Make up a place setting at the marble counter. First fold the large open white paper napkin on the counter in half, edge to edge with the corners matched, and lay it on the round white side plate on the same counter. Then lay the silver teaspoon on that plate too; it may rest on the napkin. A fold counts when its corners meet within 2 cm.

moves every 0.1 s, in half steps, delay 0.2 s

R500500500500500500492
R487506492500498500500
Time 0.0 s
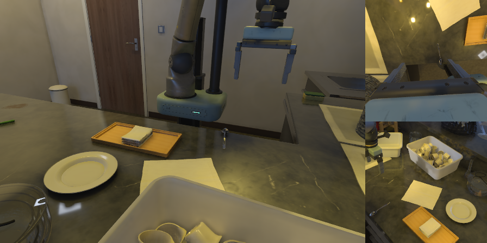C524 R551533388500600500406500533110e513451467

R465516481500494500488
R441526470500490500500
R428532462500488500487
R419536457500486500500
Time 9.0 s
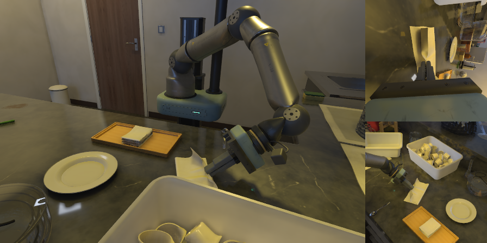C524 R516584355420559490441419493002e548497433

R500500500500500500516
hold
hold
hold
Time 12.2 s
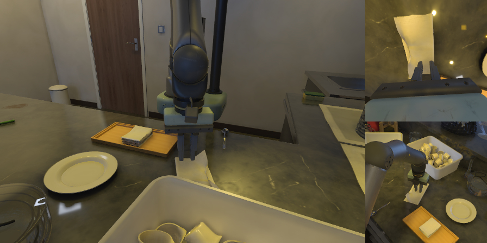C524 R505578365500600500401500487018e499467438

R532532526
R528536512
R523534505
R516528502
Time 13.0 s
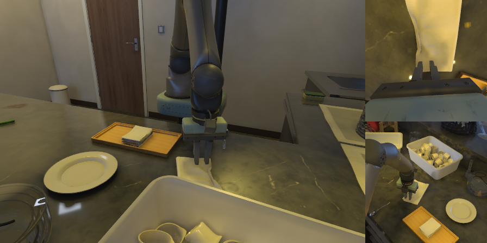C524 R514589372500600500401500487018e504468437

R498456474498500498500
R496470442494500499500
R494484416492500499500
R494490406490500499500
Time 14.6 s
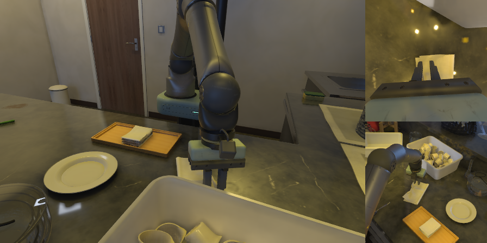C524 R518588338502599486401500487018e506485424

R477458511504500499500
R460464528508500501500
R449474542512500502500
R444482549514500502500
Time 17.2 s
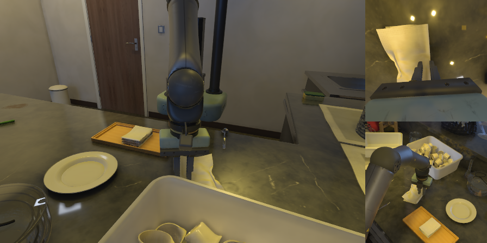C524 R501589354500600500401500488018e497478428

hold
hold
hold
hold
hold
R500506500500500500494
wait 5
R498506500500500500497
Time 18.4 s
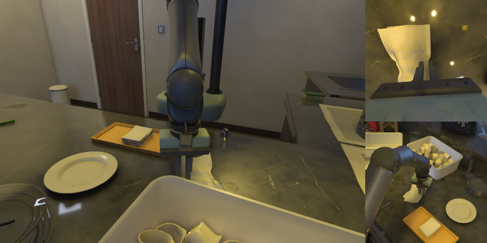C524 R501589354500600500401500488012e497478428

hold
hold
R500506500500500502497
hold
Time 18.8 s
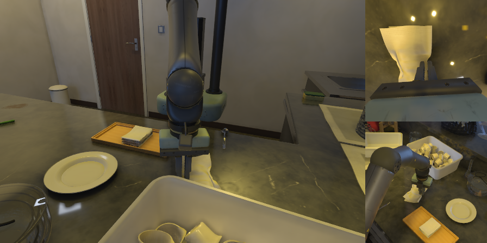C524 R501589354500600500401500488008e497478428

R500506502500500500506
hold
R500506500502500500495
hold
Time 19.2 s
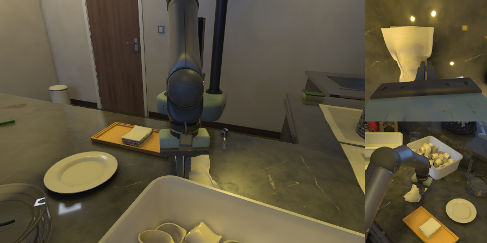C524 R501589354500600499401500488005e497478428

hold
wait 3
R483494496501500494500
R467484493502500486500
R450476489501500482500
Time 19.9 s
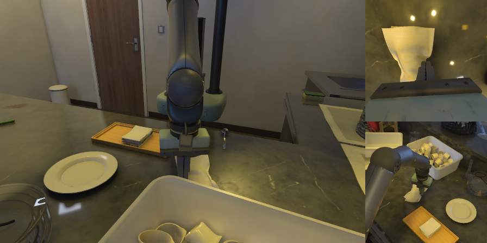C524 R501589354501600500401501488001e496478428

R441472486501500478500
R431476484504502473500
R423480483506504471500
R419484487504504473500
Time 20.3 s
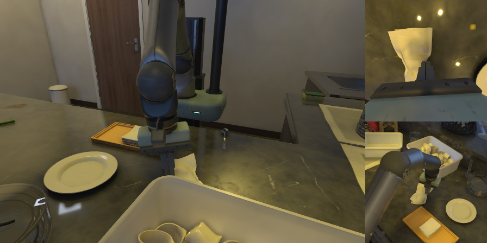C524 R489583351516599502402516489001e481481428

R417486496502504475500
R413490503499506482500
R414494508498508488500
R415494514501508490500
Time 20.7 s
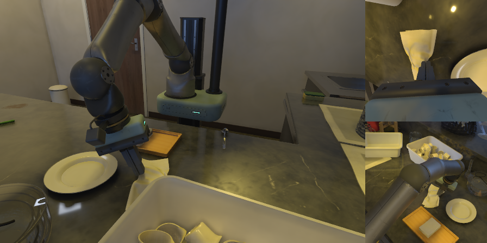C524 R471580349535594504407535493001e465487428

R415498514501506490500
R417500514
R421502515
R429504512
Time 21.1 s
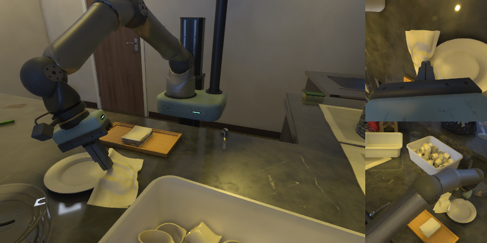C524 R452579352542591501409542497001e454492430

R435510511
R441514511
R447516510
R455516509
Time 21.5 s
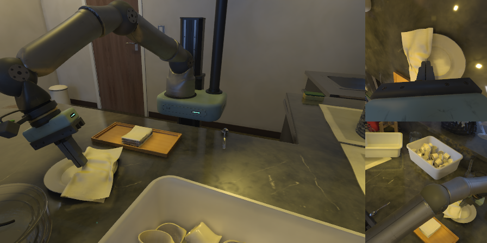C524 R436580355542591501409542497001e448498431

R465514507
R480506503
R494502501
hold
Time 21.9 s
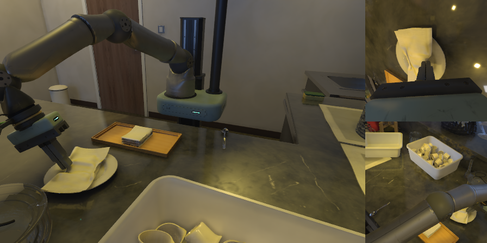C524 R427583356542591502409542497001e444503431

hold
hold
R500500500500500500515
hold
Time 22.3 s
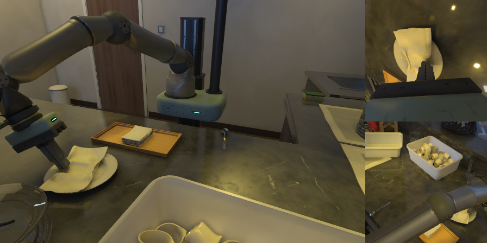C524 R427583357542591501409542497001e444503431

hold
hold
R500494500500500500504
R496466501501502504500
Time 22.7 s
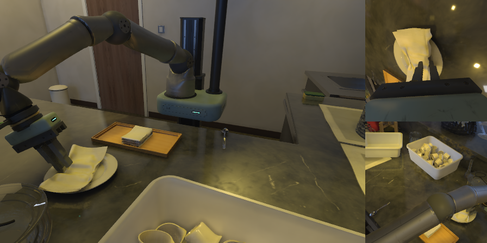C524 R427583357542591501409542497016e444503431

R497438505501504508509
R529436518501506510500
R567450531500506512503
R589466540500506514500
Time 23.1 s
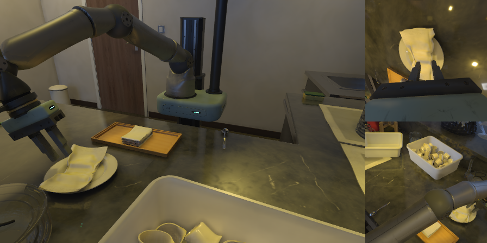C524 R429573358538593501407538500029e448493434

R593482541502506512500
R595494539501504510500
R597498538501504510500
R597500540501504510500
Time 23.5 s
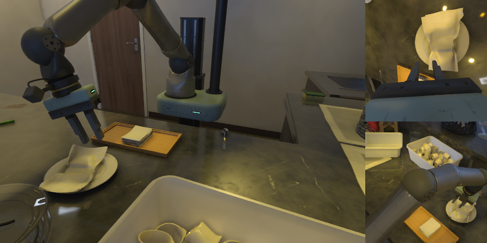C524 R449568367529596499404529504032e461472443

R597502540501504510500
R597502540501504508500
R597500540501504508500
R595500541501504510500
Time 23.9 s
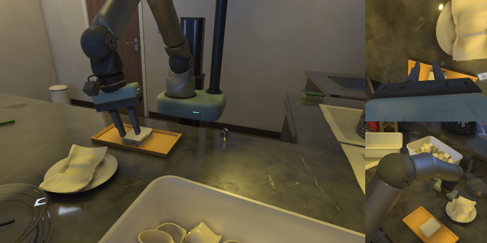C524 R471569376521598499403521507032e475461450

R597502538501506510500
R597502538501506510500
R595500539501504508500
R595500541501504508500
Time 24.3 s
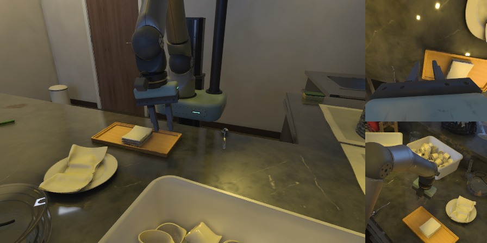C524 R492569385514599499402514512032e487455456

R595502541503504510500
R597506540501504510500
R595510539501504510500
R590516537501504508500
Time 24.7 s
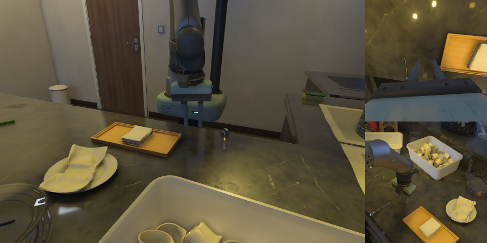C524 R514570394506600499401506515032e498451461

R584522534501504506500
R569524528501504504500
R554520520501502504500
R530512512
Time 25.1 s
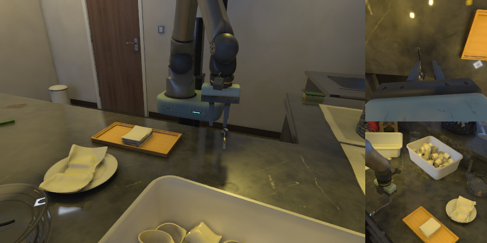C524 R532574401501600500402501518032e507452462

R509504505
hold
hold
R502520500500500500497
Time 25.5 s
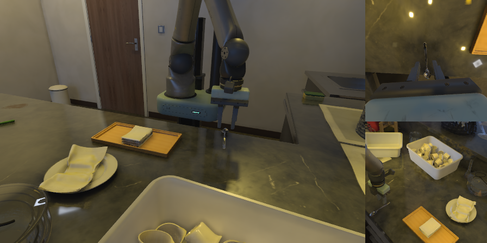C524 R536576403500600500402500518032e509453461

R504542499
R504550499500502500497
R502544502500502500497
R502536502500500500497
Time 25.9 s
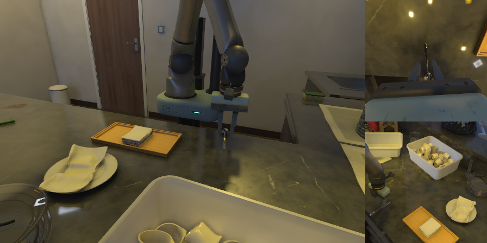C524 R536583403500600500402500519028e511455456

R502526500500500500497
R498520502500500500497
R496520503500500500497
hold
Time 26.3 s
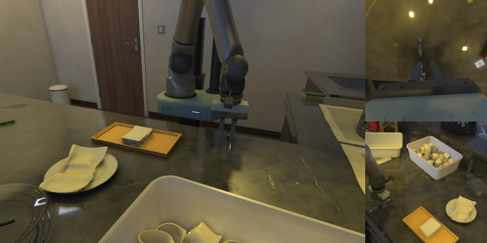C524 R537586403501600500402501519022e511457454

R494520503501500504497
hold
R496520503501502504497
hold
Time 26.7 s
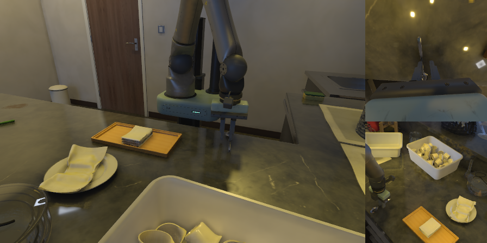C524 R537586403502600500402502519018e511457454

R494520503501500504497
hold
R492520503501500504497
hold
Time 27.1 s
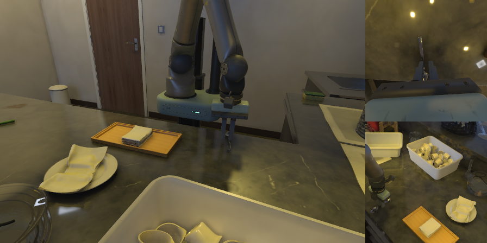C524 R538586403502600499402502519013e511457454

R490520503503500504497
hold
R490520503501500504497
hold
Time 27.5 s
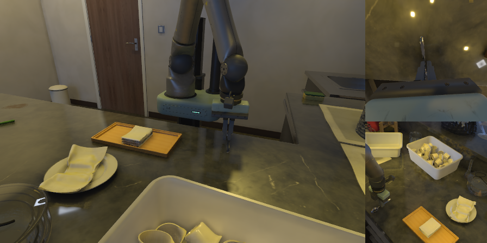C524 R538586403502600500402502519005e511457453

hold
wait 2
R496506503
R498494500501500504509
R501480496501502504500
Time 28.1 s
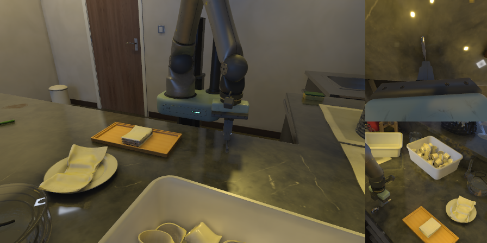C524 R537586403501600500402501520000e511457454

R501470490500506502524
R493474481500508500500
R491484477500508500500
R493492479500508500500
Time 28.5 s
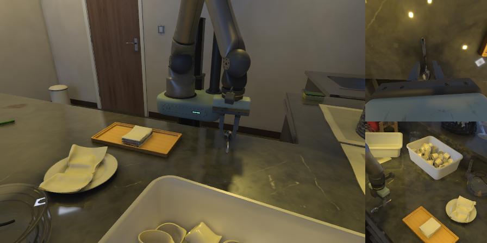C524 R537581401500600500403500523032e511456456

R496498484
hold
hold
hold
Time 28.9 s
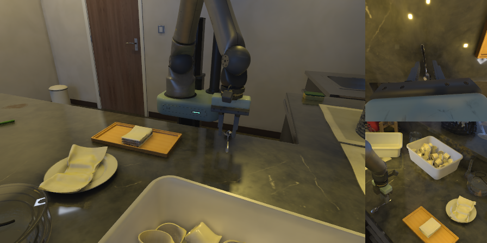C524 R536580397500600501404500527032e510456455

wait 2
R504522499500498500497
R508540499500494500500
R508540499500492500497
R504530501
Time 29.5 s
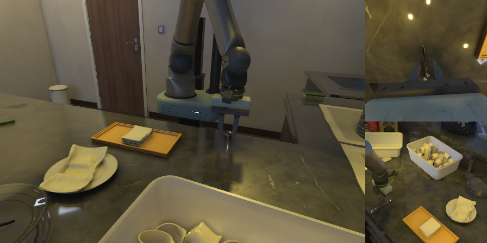C524 R536583398500600501403500525029e512458452

R502516502498498500497
hold
R500500500500500500497
hold
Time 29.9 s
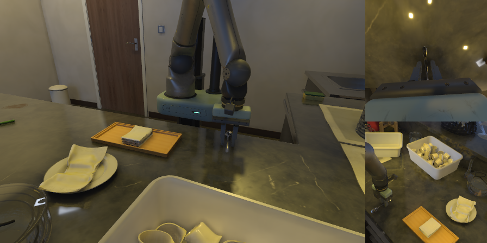C524 R537589398500600500402500522023e513460450

R500500500500500500497
hold
R500500500500500500497
hold
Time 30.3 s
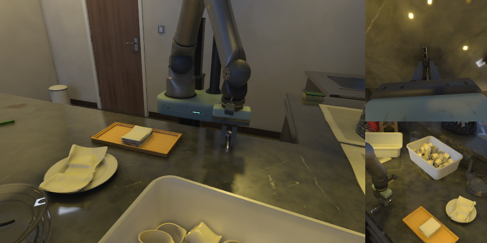C524 R537589398500600500402500522017e513460450

R500502500500500500497
hold
R500500500500500500497
hold
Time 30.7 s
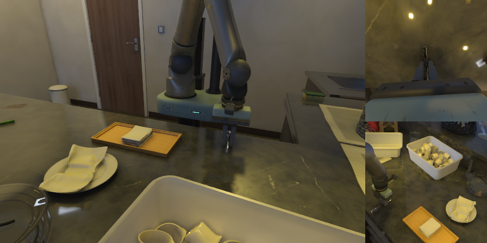C524 R537589397500600500402500522011e513460449

R500500500500500500497
hold
hold
hold
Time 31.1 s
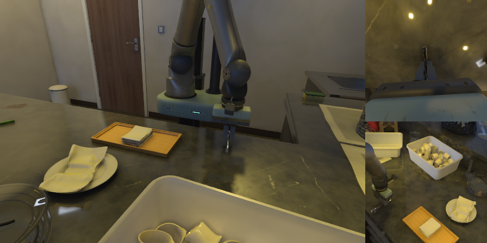C524 R537589397500600500402500522007e513460449

hold
R493474497
R485446494500498500500
R470434488
R454436478500496500500
R433454469500494500500
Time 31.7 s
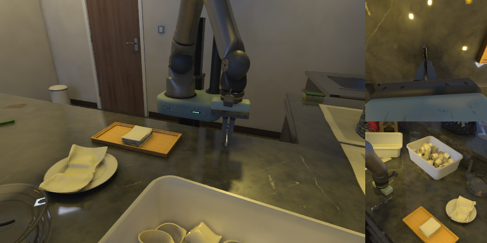C524 R534579396500600500402500521007e509456455

R416476464502494500500
R409492459502492500500
R407496461500492500500
R407498461498494500500
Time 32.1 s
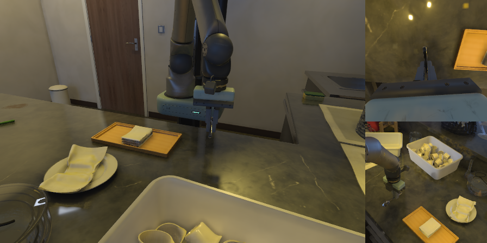C524 R517572388500600500401500516007e501455455

R407498459500494502500
R407498459500494502500
R407498459500494500500
R405498461500492500500
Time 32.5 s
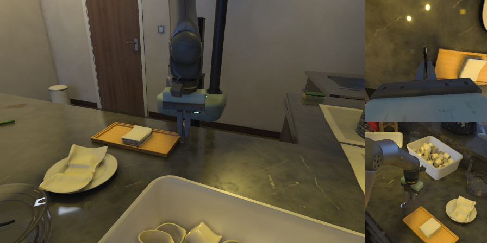C524 R496572379500600500401500511007e493458451

R407498459500492500500
R407496459500494500500
R407496459498494500500
R407498461498494500500
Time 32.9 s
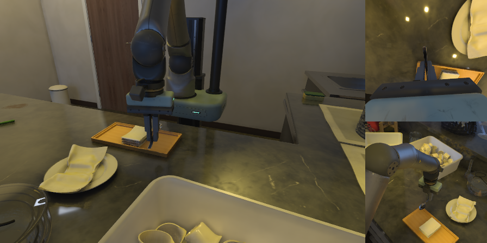C524 R475571370500600501400500506007e483463445

R407498461500492500500
R407502459500492502500
R409506461500494502500
R422520467500496500500
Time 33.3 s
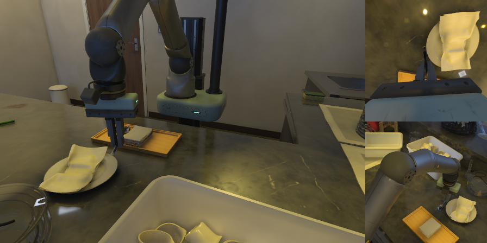C524 R454571361500600500400500500007e474470439

R435536471498496500500
R452540479
R470536486
R485522494
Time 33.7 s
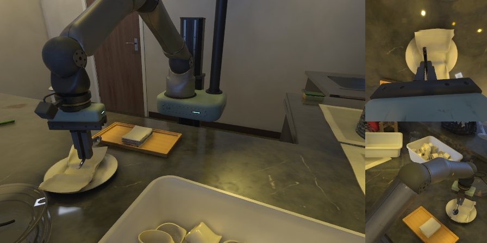C524 R439577355500600500400500497007e466481433

hold
hold
hold
hold
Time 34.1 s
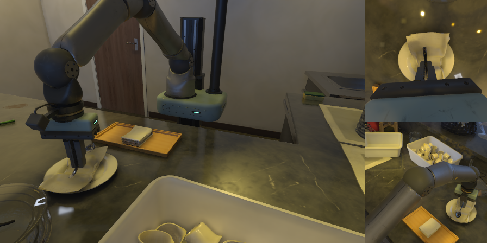C524 R437580354500600500400500497007e464483431

R510506499
R518512497
R520516499
R516516500
R514514500
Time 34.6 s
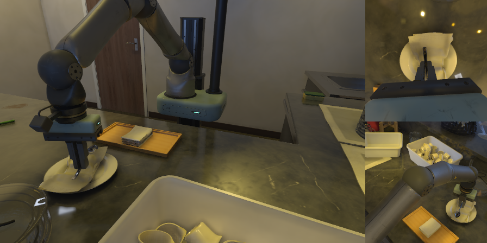C524 R440582353500600500400500497007e466483431

R512512500
hold
R502502500
hold
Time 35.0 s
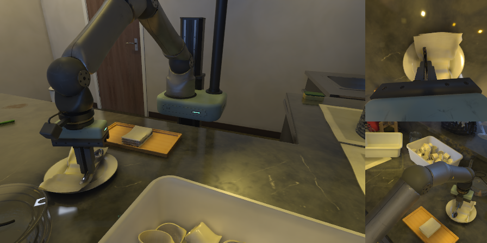C524 R443585354500600500400500497007e467483430

hold
hold
hold
R500500500500500500512
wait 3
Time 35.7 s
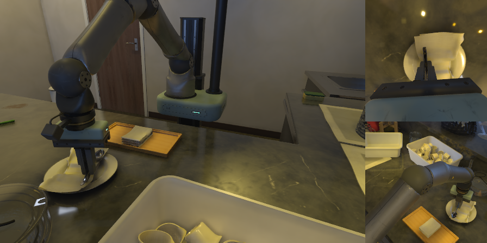C524 R443585354500600500400500497019e467484430

hold
hold
hold
hold
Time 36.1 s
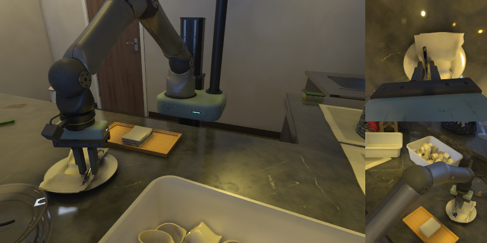C524 R443585354500600500400500497019e467484430

hold
hold
hold
hold
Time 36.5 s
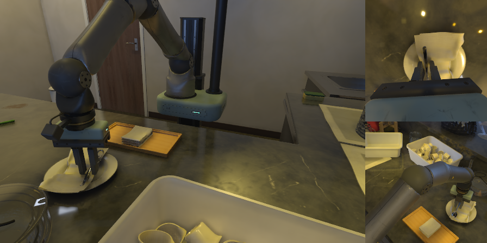C524 R443585354500600500400500497019e467484430

hold
hold
hold
hold
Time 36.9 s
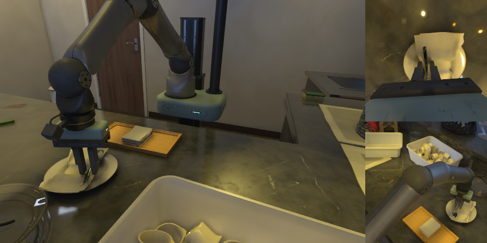C524 R443585354500600500400500497019e467484430

hold
hold
hold
hold
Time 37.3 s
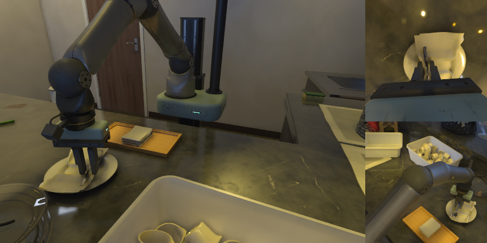C524 R443585354500600500400500497019e467484430

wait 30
R500488500
R500468500
R501448504500500500513
R503434510
R506428515500500500540
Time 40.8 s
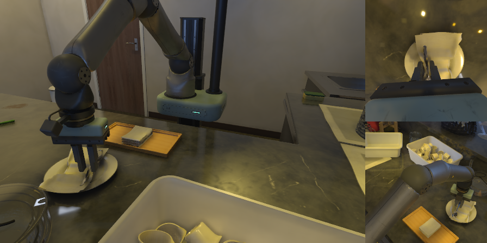C524 R443580354500600500400500497019e467481432

R509428523500500500535
R510434525500500500528
R508442525
R505460518
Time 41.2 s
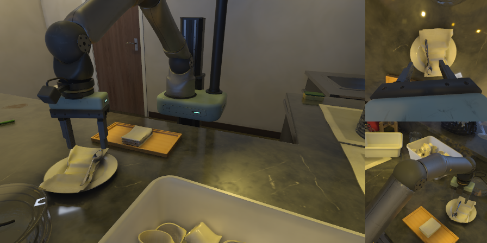C524 R445564358500600499400500497082e470471439

R503482508
hold
hold
hold
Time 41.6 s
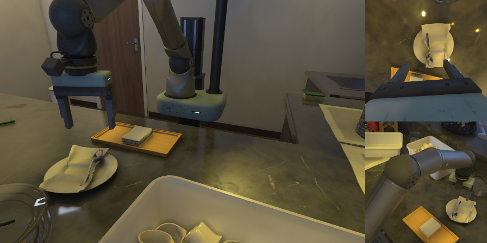C524 R446557361500600500400500497090e471468442

hold
hold
hold
hold
